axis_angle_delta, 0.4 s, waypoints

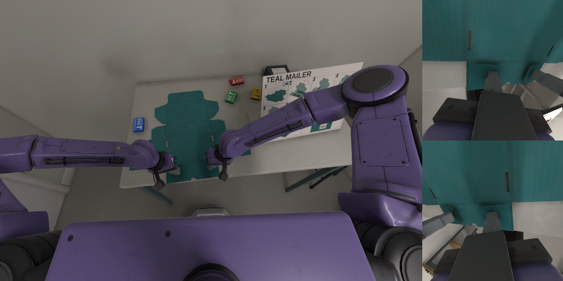R 349 -7 22, -3 37 -93, 9 -92 -37, 0. L 333 132 23, 4 -37 -93, 9 -92 37, 0. Base. Head -2 61. Camera 114 -3 677, 48 -2 -88, -4 -100 0

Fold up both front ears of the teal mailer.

right position: -3.0 2.7 -0.1; rotation: 0.04 0.07 -1.00 8.1; gripper: 0.0
left position: -0.9 2.7 -0.3; rotation: -0.01 -0.01 -1.00 7.6
base: 0.0 0.0 0.0
head: 0.1 -0.1
